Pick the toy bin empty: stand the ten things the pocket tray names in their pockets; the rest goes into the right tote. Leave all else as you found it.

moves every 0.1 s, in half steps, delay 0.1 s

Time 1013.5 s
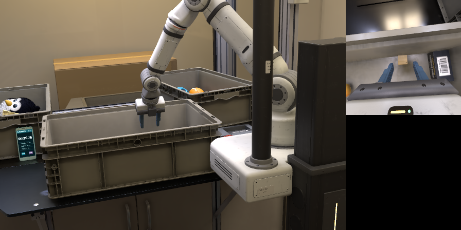C516 R466632649490591541597500525054e521505594

hold
hold
hold
R500520502
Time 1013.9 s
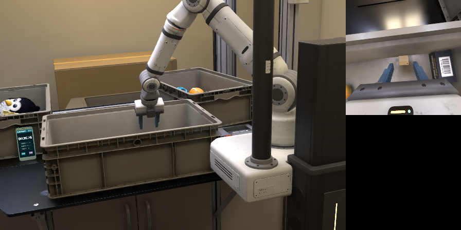C516 R465633649489591541597500525054e521506594

R501542504500502500500
R500558510
R496556513
R496550515
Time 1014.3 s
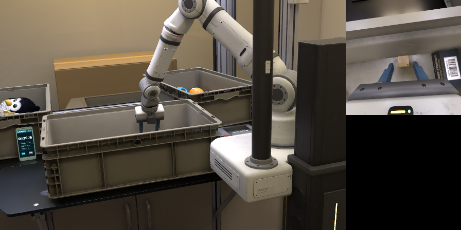C516 R465641650490591541597500524054e517510596

R496544515
R496538515
R496530513
R499518508
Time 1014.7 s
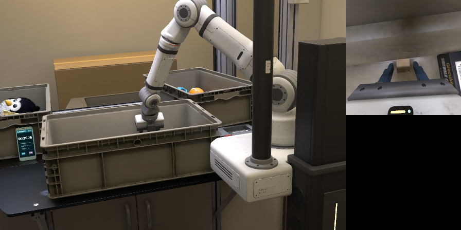C516 R465650653490591541597500524054e513518601

hold
hold
R500498500500502500460
R500500500500502500460
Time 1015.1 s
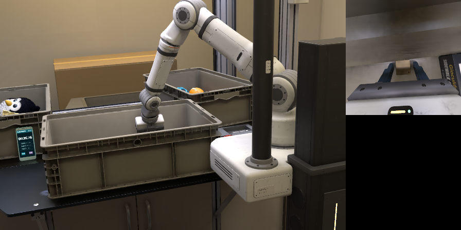C516 R465652654490591541597500524054e512520602

R500500500500500500460
R500500500500500500460
R500498500500500500462
hold
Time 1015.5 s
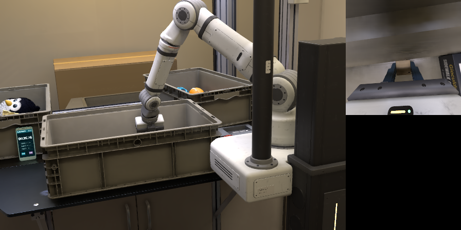C516 R464652654490591541597500523037e512520602

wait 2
R501480494
R504458487
R510438484500498500500
R516430485
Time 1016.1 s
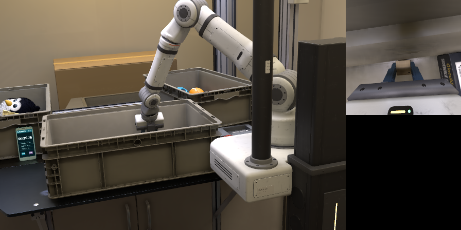C516 R465648653490591541597500523037e514517600

R527422492498496498500
R540416496498492498500
R553410504497490496500
R560408511497488496500
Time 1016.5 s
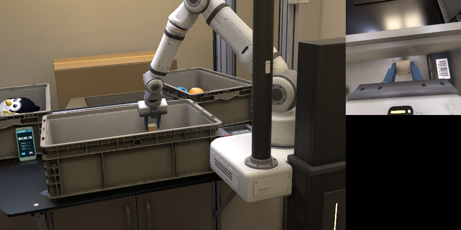C516 R470632651489591540596500527037e523505595

R565408515495486497500
R569410514495484497500
R573416515495480495500
R577424515495476495500
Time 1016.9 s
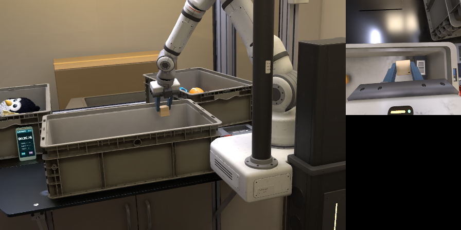C516 R483614654487592537593499536037e540492590

R577440517495470495500
R577456515495464495500
R571476514493462495500
R564490511493462495500
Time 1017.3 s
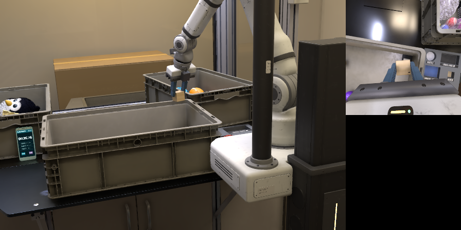C516 R498601657483594531584498554037e555485585

R560498511495462497500
R558498509495462497500
R560498509496462499500
R560500509496462499500
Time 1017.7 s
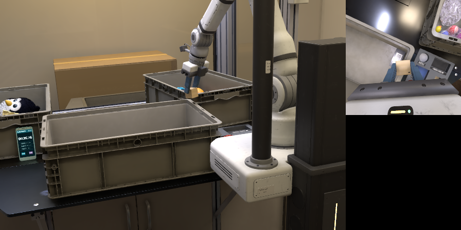C516 R511599659478595522567499574037e562483586

R560502511498462500500
R558502511498462500500
R558500509498462502500
R560500509498462502500
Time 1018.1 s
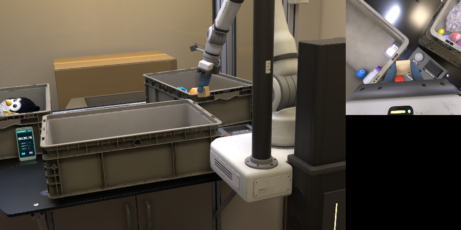C516 R523599661473595513545501589037e567483588

R560500509499462504500
R560500511499462504500
R561500513499462504500
R562506511501462506500
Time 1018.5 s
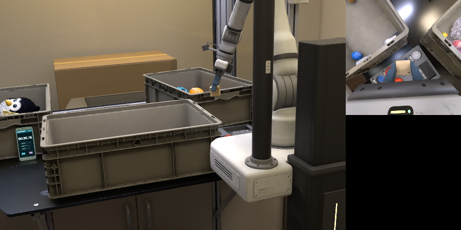C516 R536599664468595504520503598037e571484592

R571520512501464506500
R577534515501464508500
R581552516501468508500
R582566518501474506500
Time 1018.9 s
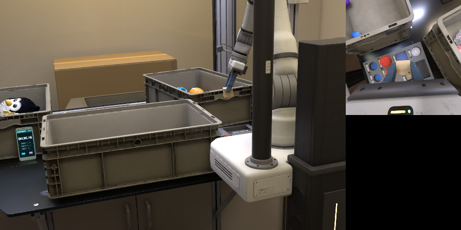C516 R550603666463593495493503600037e577487599

R579576514501480504500
R573580515501484504500
R565584515503486504500
R556588512502488502500
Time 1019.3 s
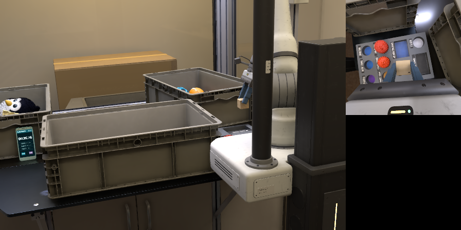C516 R566618670460591489478502597037e585495613

R537592507502490502500
R518590501
R504576499500498500500
R498556498
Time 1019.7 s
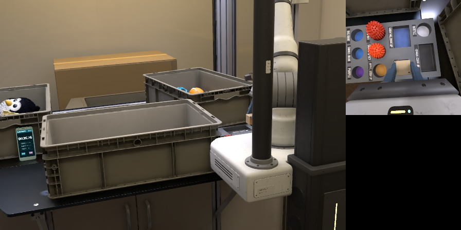C516 R574637671459590487471500596037e591506626

R496530499
R498512498
hold
hold
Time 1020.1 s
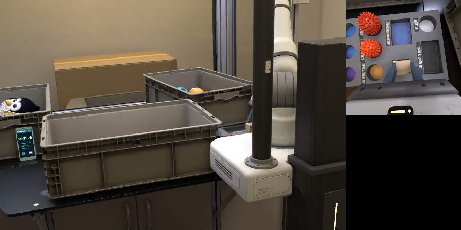C516 R574644671460591487471500596037e591511630

hold
R496502499
R493508497502500502500
R495512497
R500514498
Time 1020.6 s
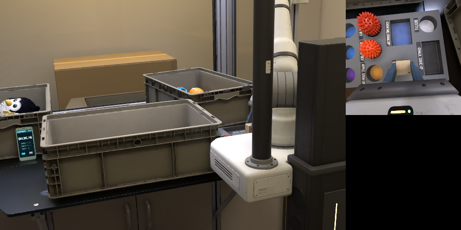C516 R573645671459591488471500596037e591512631

R500516500
R500518500
R500522500
R500522500
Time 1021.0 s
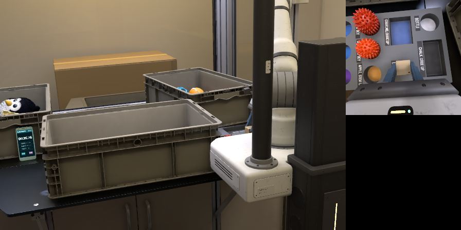C516 R573649671459590488471499596037e591514632

R500516500
hold
hold
hold
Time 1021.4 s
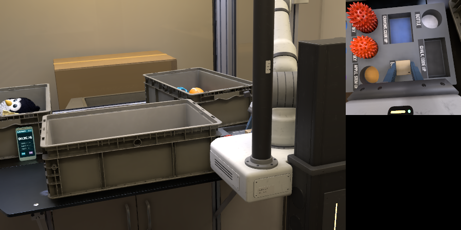C516 R573652671459590488471499596037e591516634

R500498500500500500511
hold
hold
hold
hold
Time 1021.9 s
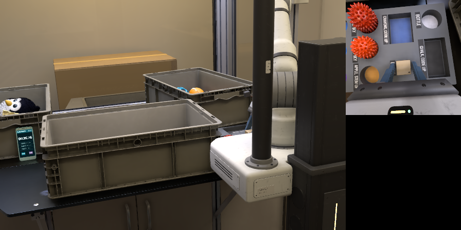C516 R573652671459590488471499596048e591516634

hold
R502486500
R506462501
R506436501
R504418501500502498500
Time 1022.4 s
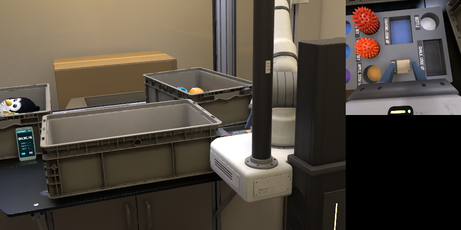C516 R573647671459590488471499596048e591514632

R492406499498504498500
R479398493498506498500
R466396489495508497500
R456396488495510495500
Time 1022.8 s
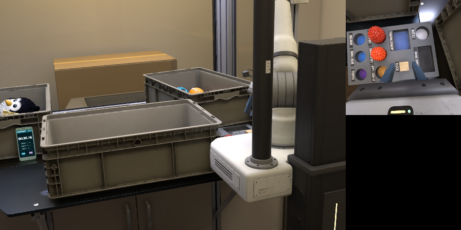C516 R571627670460591489474500597048e589502621

R446402488495514493540
R437410483493522493540
R430428480491528491540
R427456483490532489540
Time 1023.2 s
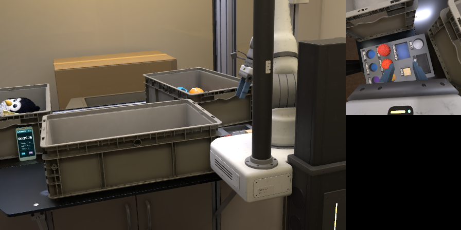C516 R560608667463593490487506599055e582491607

R427480485490534487540
R429494482490534487540
R431498482490534487533
R431500482492536487500
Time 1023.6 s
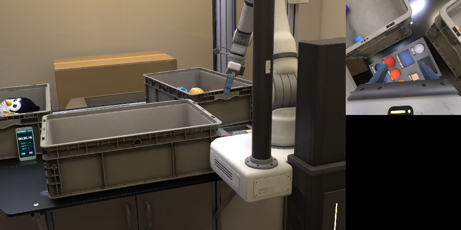C516 R545604664470595491511512599091e574487599

R431500484492536489500
R431500484494536489500
R431500484494536489500
R431500484494536489500
